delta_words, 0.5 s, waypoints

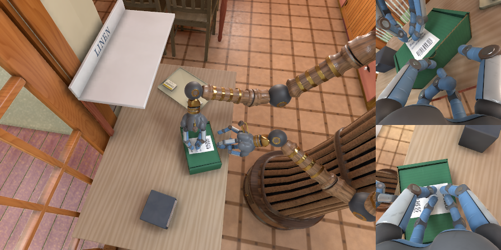R 3 967 408, 0 81 -59, -73 40 55, 26, tips 0 -19 179, 19 0 179, 9 27 182, -20 4 180. L 144 1026 424, -85 52 9, 2 -14 99, 31, tips 0 77 179, 21 0 179, 0 26 113, -7 0 177. Base. Camera 1079, -3 88 48, 100 3 0

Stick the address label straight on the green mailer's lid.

R right 41 down 10 away 5 tipright 1 open 7t500500500i500500500m483506502r489498504 L right 0 tipaway 0 open 1t500500499i503499500m500500500r500500500 B499500500
